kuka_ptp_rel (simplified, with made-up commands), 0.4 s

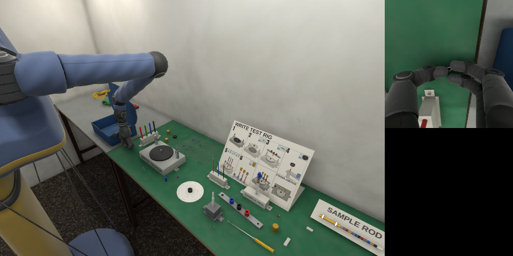R joints 84 -7 -127 100 -55 -12 102, 493 193 801, 0 0 -100, -7 100 0, 2, tips 0 -14 157, 15 12 159, -15 9 159. Torso joints 881. Base. Camera 183 -1046 1653, 48 70 -52, 80 -59 -5

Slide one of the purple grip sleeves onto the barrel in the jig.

PTP_REL {A1 0.60, A2 0.16, A3 0.64, A4 0.74, A5 -0.59, A6 0.21, A7 0.50}
GRIP(3.4)
